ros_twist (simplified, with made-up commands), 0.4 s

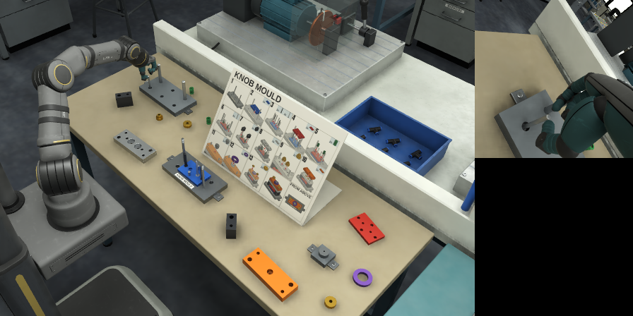R 567 291 68, 0 0 -100, 94 34 0, 8, tips 14 24 90, 15 54 92, 5 36 62. Base. Camera -239 -983 1151, 49 50 -71, 72 -70 0

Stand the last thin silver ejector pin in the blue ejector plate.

twist: {linear: {x: 0.001, y: 0.001, z: -0.015}, angular: {x: 0.00, y: 0.00, z: 0.00}}
gripper: {position: 0.009}
thumb: {thumb_x: 0.000, thumb_y: 0.000, thumb_z: 0.000}
index: {index_x: 0.000, index_y: 0.000, index_z: 0.000}
middle: {middle_x: 0.000, middle_y: 0.000, middle_z: 0.000}
cmd_vel: {linear: {x: 0.000, y: 0.000}, angular: {z: 0.000}}
